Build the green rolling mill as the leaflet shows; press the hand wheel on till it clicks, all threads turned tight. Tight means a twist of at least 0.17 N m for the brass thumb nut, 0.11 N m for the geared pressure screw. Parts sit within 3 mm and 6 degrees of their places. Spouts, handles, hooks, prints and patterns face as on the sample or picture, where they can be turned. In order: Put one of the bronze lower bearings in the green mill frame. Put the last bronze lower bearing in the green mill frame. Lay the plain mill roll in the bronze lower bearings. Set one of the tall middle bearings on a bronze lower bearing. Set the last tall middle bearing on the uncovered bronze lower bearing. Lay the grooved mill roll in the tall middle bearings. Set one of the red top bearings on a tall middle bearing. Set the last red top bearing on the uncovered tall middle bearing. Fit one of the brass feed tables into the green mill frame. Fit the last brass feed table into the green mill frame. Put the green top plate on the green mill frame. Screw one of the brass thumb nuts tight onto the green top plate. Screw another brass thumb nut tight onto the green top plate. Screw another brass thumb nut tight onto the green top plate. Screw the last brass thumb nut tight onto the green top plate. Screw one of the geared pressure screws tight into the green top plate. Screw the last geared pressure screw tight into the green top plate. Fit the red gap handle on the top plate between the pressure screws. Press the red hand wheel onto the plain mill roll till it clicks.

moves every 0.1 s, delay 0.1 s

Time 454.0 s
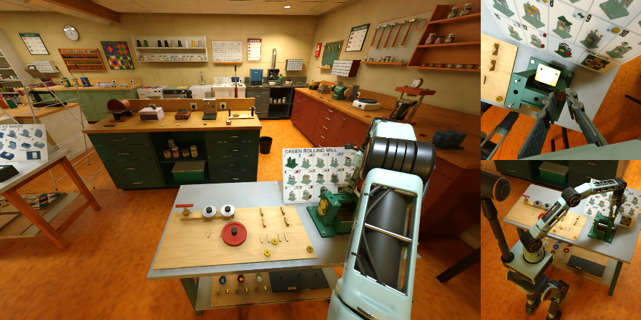C533 R628624384500600500578500563022e575545314

R499500498499554501500
R499500498499554501500
R499500498499556501500
R499500498499554501500
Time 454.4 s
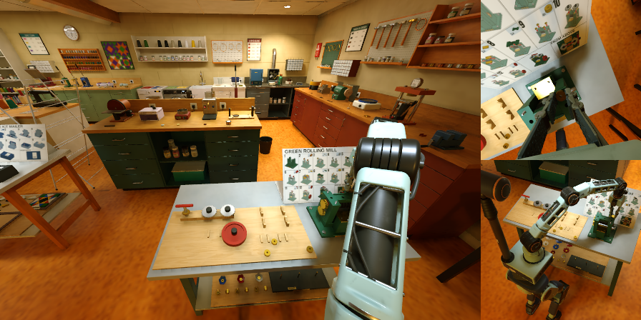C533 R628624384500600500597500475022e572545316

R498500498499555501500
R498500498499555501500
R498500498499555501500e491505508
R498500499499555501500
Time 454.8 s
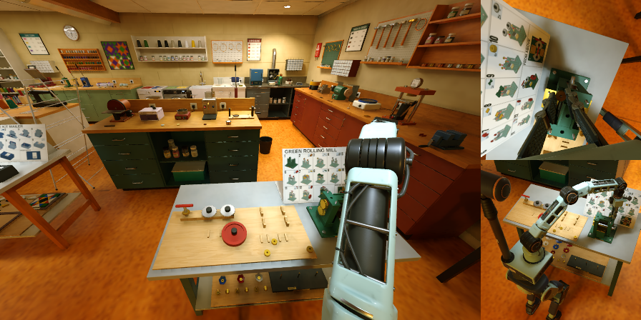C533 R628624384500600500548500412022e569546318

R498500499499555500500
R498500499499554500500
R498500499499553501500
R498500500500548501500
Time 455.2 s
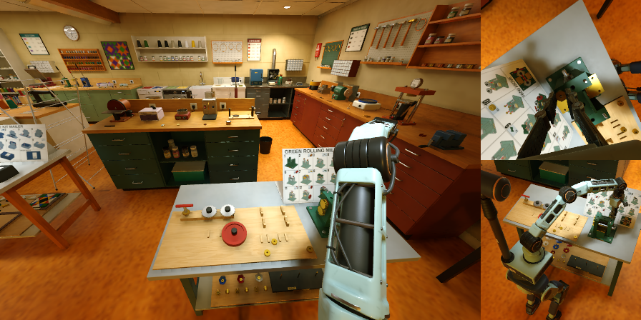C533 R628624384500600500477500403022e566548321

R498500500500540500500
R498500500500532500500
R498500500500527501500
R499500500500526501500
